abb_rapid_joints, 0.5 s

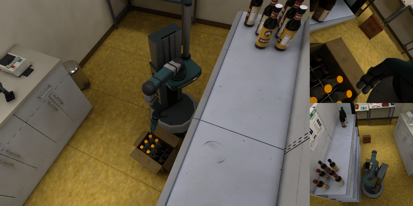R joints 70 70 125 -49 -15, 195 -356 492, -16 -3 -99, 53 -85 -5, 43, tips 15 18 125, 21 76 125, 4 76 125. Torso joints 493. Base. Camera 900 -599 2104, -49 21 -85, 53 84 -10
MoveAbsJ [70.1,69.9,124.8,-49.4,-15.2], vmax, fine, tool0;
g_MoveTo 43.1;
Set_thumb [15.2,17.8,124.5];
Set_index [21.1,75.8,125.2];
Set_middle [4.2,76.1,125.2];
Set_torso [493.5];
Set_base [0.0,0.0,0.0];

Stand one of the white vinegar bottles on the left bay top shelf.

MoveAbsJ [69.4,86.7,93.9,-29.5,-2.1], vmax, fine, tool0;
Set_thumb [15.2,17.6,124.6];
Set_index [21.0,76.1,125.4];
